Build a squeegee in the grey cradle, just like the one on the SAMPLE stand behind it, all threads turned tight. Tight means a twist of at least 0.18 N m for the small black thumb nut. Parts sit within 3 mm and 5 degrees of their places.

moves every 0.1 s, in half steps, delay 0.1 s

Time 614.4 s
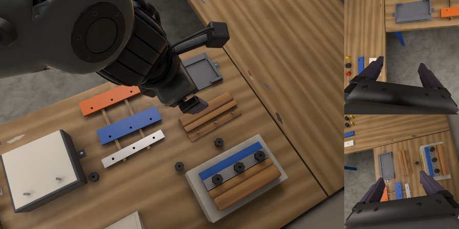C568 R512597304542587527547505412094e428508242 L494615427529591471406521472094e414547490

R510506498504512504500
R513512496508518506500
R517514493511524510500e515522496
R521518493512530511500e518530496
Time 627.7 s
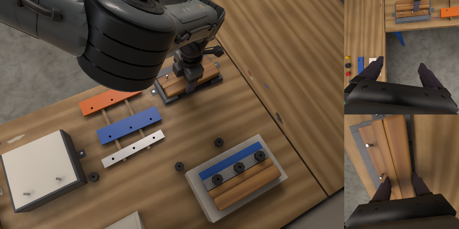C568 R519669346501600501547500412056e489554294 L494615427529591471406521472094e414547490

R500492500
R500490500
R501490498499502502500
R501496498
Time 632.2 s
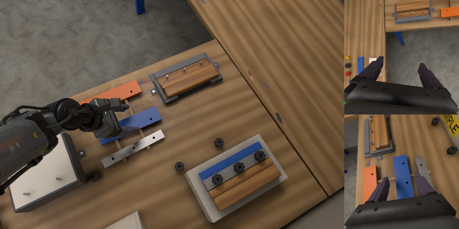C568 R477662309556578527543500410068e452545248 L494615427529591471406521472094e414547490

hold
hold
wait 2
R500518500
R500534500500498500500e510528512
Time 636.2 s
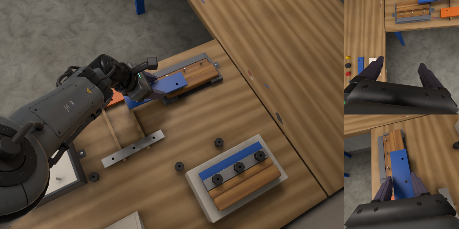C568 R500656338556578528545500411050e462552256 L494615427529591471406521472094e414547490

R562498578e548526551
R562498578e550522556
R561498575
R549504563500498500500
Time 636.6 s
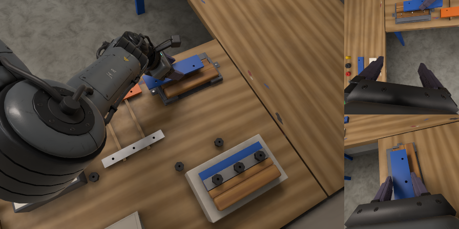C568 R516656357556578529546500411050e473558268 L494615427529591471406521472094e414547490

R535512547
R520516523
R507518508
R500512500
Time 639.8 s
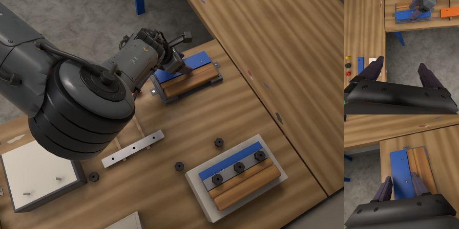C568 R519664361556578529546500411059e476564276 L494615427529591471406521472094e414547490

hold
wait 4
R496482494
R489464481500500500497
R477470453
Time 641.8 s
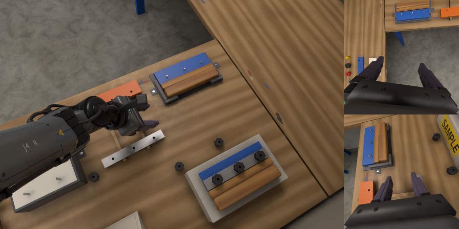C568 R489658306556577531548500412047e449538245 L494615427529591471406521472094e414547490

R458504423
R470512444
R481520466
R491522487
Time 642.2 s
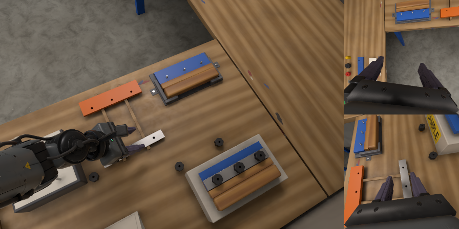C568 R482660291556576532549500413047e447536244 L494615427529591471406521472094e414547490

R498518495
R500512500
R500504500
hold
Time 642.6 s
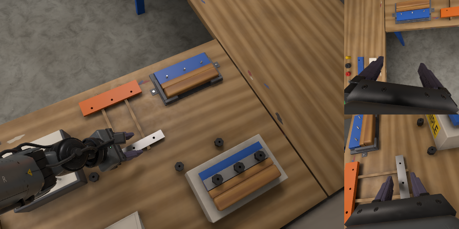C568 R481663290556576532549500413047e448539245 L494615427529591471406521472094e414547490

hold
hold
R502518501
R504534502
R503532504
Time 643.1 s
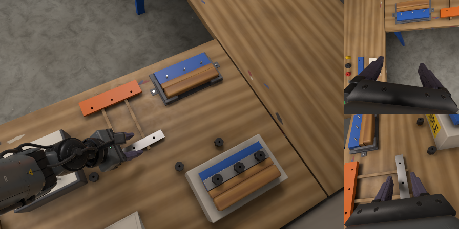C568 R481667290556576532549500413047e450542246 L494615427529591471406521472094e414547490

R500522500
R498512499
hold
hold
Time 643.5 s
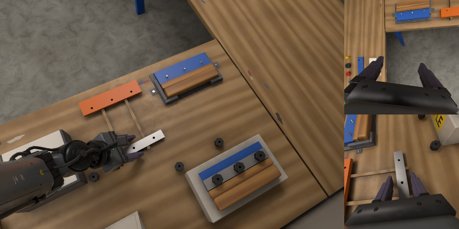C568 R481670290556576532549500413047e451545247 L494615427529591471406521472094e414547490

R500500500500500500460
R501500498500500500460
R500500500500500500460
hold
R500500500500500500467
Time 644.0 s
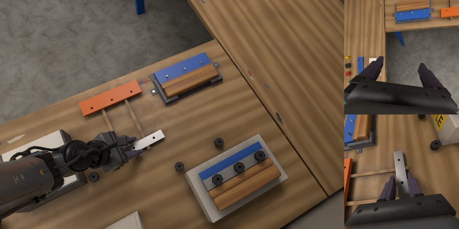C568 R481670290556576532549500413028e451545247 L494615427529591471406521472094e414547490

hold
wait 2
R500478500
R503454504
R514442521
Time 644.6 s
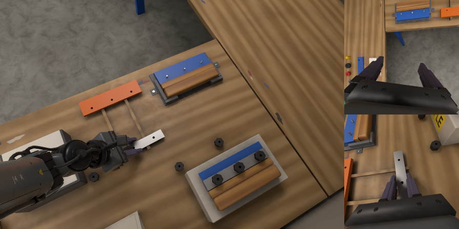C568 R481666290556577531549500413028e449540245 L494615427529591471406521472094e414547490

R527444545
R537464568
R546486581
R550498588500502500500
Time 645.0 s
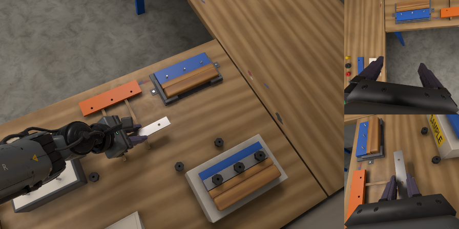C568 R488657301556577532549500413028e449537245 L494615427529591471406521472094e414547490

R550500588
R548500587
R548498587
R550498588500502500500e545538536
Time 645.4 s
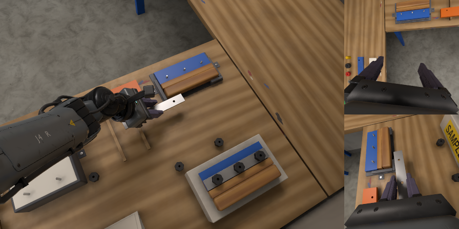C568 R499657321556577531548500412028e456546250 L494615427529591471406521472094e414547490

R551498586e552534544
R551498586e550534548
R547500584500502500500e546536550
R546500586
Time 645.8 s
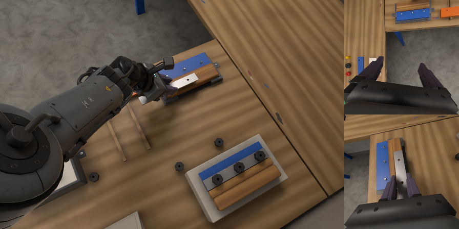C568 R510657340557576530547500412028e467554260 L494615427529591471406521472094e414547490

R547500584
R539504569
R530510551
R515518528
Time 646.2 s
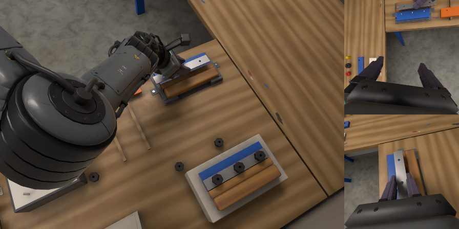C568 R519658357557576530546500411028e474560271 L494615427529591471406521472094e414547490

R504518509
R500512500
hold
hold
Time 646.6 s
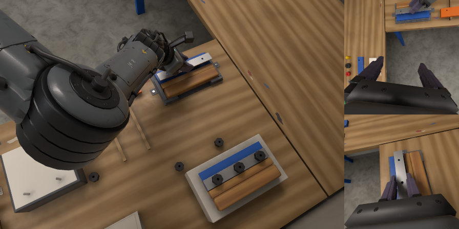C568 R521661359557576530546500411028e475562273 L494615427529591471406521472094e414547490

hold
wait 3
R500502500500502500500
R500506500
R500510500500502500500
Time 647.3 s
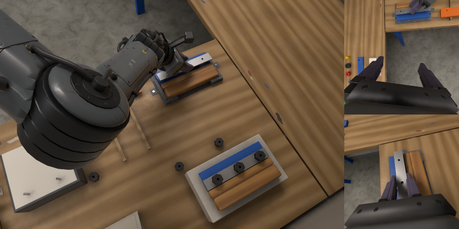C568 R521662359557576529546500411028e475562274 L494615427529591471406521472094e414547490

R500510500
R500510500
R501510498
R499510497
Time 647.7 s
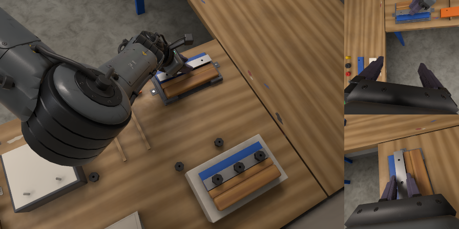C568 R521664359558576529545500411028e475564275 L494615427529591471406521472094e414547490

R498510499
R500508500
R500500500
hold
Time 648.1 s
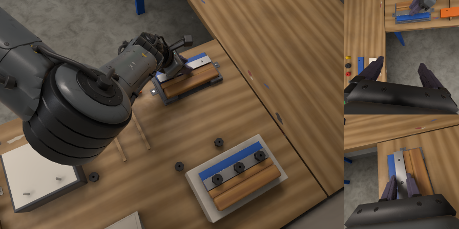C568 R521664359558576529545500411028e475564275 L494615427529591471406521472094e414547490

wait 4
R500500500500500500510
hold
hold
hold
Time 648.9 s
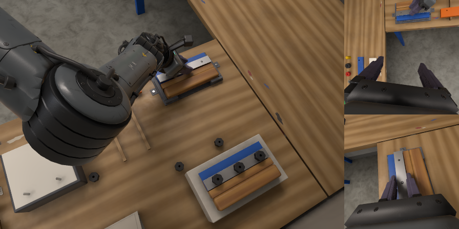C568 R521664359558576529545500411037e475564275 L494615427529591471406521472094e414547490

hold
hold
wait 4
R501482494499496502500
R506466483497490505500
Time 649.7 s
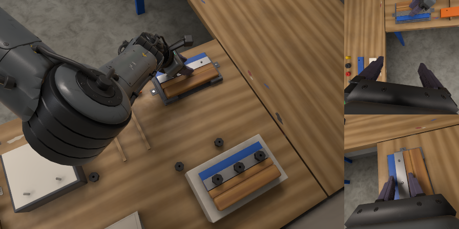C568 R521663359557577530546500411038e475563274 L494615427529591471406521472094e414547490

R520472456492472512500
R528488431486456520503
R530498414482450522500
R532502411480448521500
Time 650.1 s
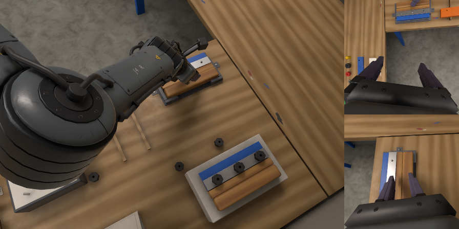C568 R526659345538586535569499428038e473553266 L494615427529591471406521472094e414547490

R532502409478446521500
R533500407476446517503
R534502405475446514500
R533502407474446512500
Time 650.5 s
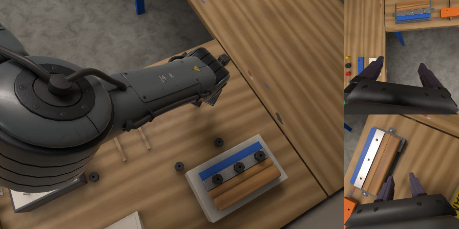C568 R533660325512595530592500462041e475550268 L494615427529591471406521472094e414547490

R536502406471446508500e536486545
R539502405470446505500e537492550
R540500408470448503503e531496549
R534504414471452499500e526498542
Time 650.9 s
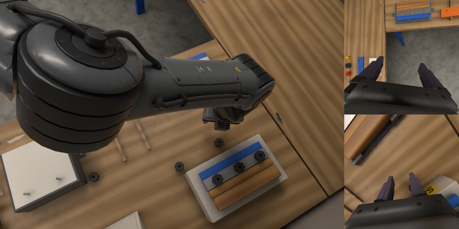C568 R541660304499599511600500501044e482548277 L494615427529591471406521472094e414547490

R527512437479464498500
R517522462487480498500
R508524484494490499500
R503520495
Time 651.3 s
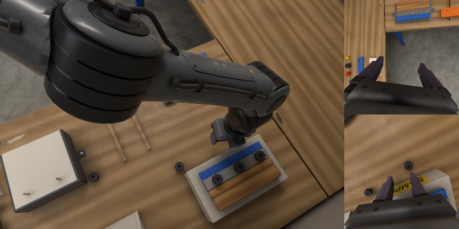C568 R545663294499600501598501520044e485550283 L494615427529591471406521472094e414547490

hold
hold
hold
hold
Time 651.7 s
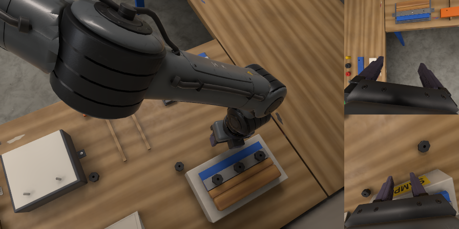C568 R545664294499600501598501520044e485551284 L494615427529591471406521472094e414547490

hold
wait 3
R505486507
R514474521
R529478544498498499500
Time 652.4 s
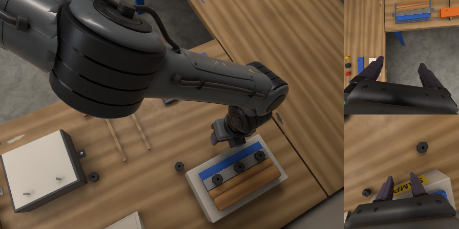C568 R547661297500600500598500520044e486549285 L494615427529591471406521472094e414547490

R542488564
R546494573500498500500
R544500564500496500500
R531512545
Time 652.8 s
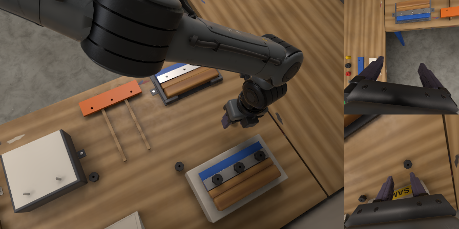C568 R556660310500600500598500522044e491553302 L494615427529591471406521472094e414547490

R518520527
R506520510
R503516504
hold
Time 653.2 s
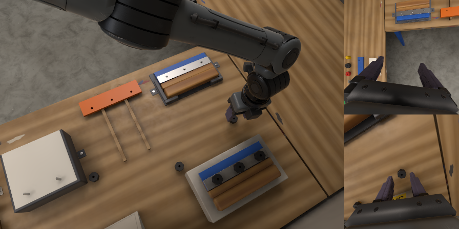C568 R558664314500600500597500522044e492558311 L494615427529591471406521472094e414547490

R500504500
hold
hold
hold
R500512500
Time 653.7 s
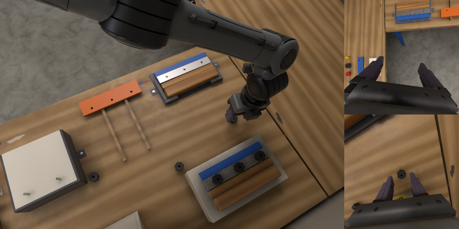C568 R558665314500600500597500522044e492558312 L494615427529591471406521472094e414547490

R500526500
R499532502
R500528500
R500520500
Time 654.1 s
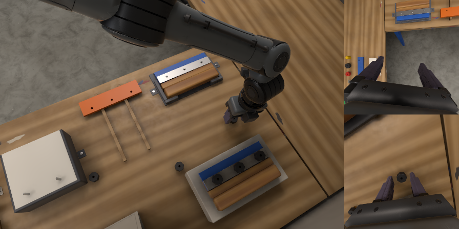C568 R558670314500600500597500522044e490565318 L494615427529591471406521472094e414547490

R502514501
hold
hold
R501500498
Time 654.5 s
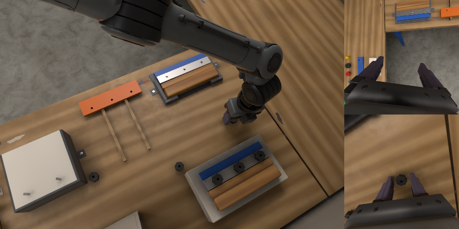C568 R558672314500600500597500523044e489568320 L494615427529591471406521472094e414547490

R499500497501500498460
R498500499500500500460e504490488
R502498501500500500460e502496496
R502500501
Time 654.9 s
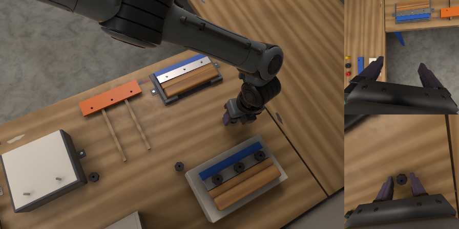C568 R558672314500600500597500522044e489567318 L494615427529591471406521472094e414547490

hold
hold
hold
R500500500500500500464
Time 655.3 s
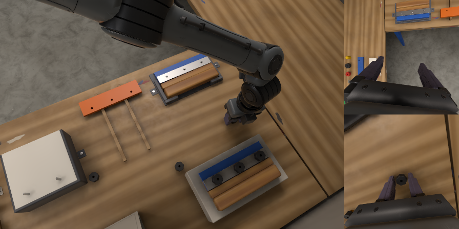C568 R558672314500600500597500522025e489567318 L494615427529591471406521472094e414547490

hold
hold
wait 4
R500478500e511466474
R499454502e520434447
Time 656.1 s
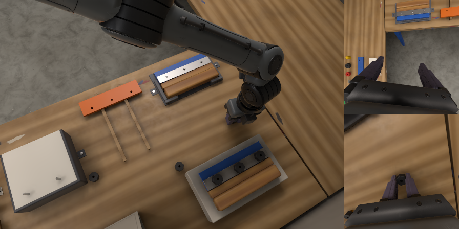C568 R558671314500600500597500523024e490564316 L494615428529591471406521472094e414547490

R501428503500498500500
R489422512499496502500
R467440535499486502500
R446466558500478500500
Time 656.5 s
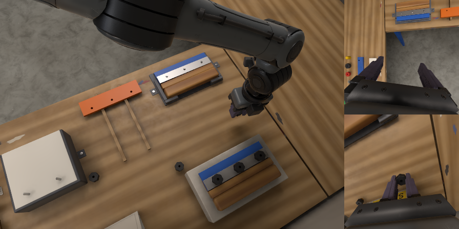C568 R555656317501600499596500528024e492547302 L494615427529591471406521472094e414547490

R435488571502474501500
R434498574501472503500
R434500574499472502500
R433500571500472500500
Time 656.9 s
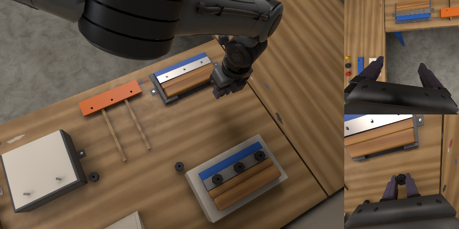C568 R541654333501600499588500547024e492543297 L494615427529591471406521472094e414547490

R433500571502472501500
R435500572501472503500
R436502573499472502500
R438504570500472500500
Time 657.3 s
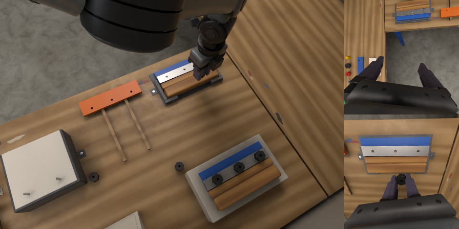C568 R527654349500600499576500565024e493542300 L494615427529591471406521472094e414547490

R450514555500478500500
R467524535500486500500
R485526517
R496520504502498501500
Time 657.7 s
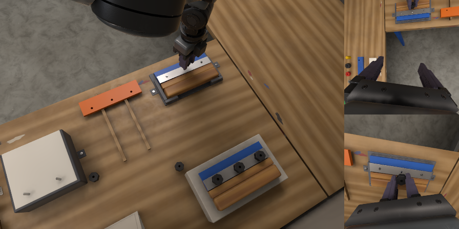C568 R519658358500600499568500573024e494544305 L494615427529591471406521472094e414547490

R500512500
R500504500500500500500
hold
hold
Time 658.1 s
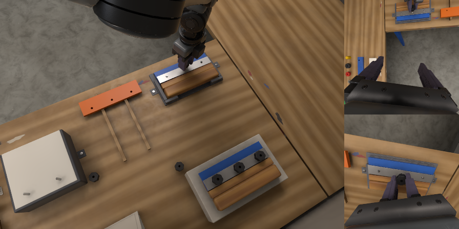C568 R519660358500600500568500573024e494545305 L494615427529591471406521472094e414547490

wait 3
R501502498
R501506498
R501508498
R500510500
R500510500
